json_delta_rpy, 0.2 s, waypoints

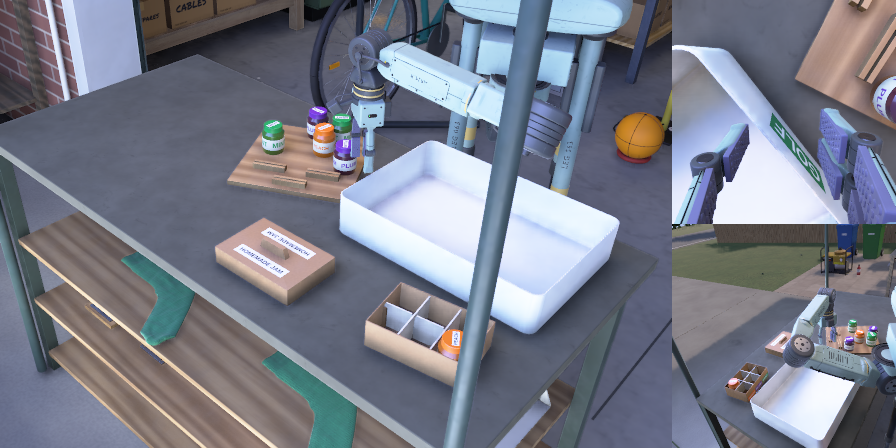R 462 -284 131, 0 0 -100, -87 -49 0, 57. Base. Camera 1828 72 957, -78 -24 -58, -31 95 3

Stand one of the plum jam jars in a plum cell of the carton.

{"arm": {"position": {"x": -44.4, "y": -25.1, "z": 0.0}, "rotation": {"roll": 0.0, "pitch": 0.1, "yaw": 0.2}}, "base": {"forward": -0.3, "left": -0.1, "turn_left": 0.0}}
